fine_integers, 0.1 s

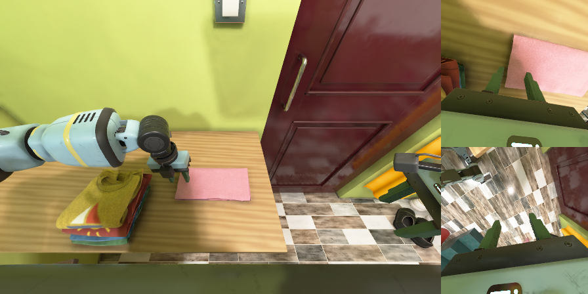R 287 -367 173, 1 1 -100, 97 -25 1, 60. L 447 142 45, -1 -8 -100, -3 -100 8, 44. Base. Head 0 48. Camera 186 0 495, 67 0 -74, 0 -100 0
28743,-36652,17286,24823,19196,205,5977,44650,14196,4453,30565,-481,-67,4437,0,0,0,5,8361

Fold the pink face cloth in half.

27877,-38550,17744,24870,19231,122,5977,44659,14197,3138,30487,-23,-94,4437,-1,12,1,5,8342
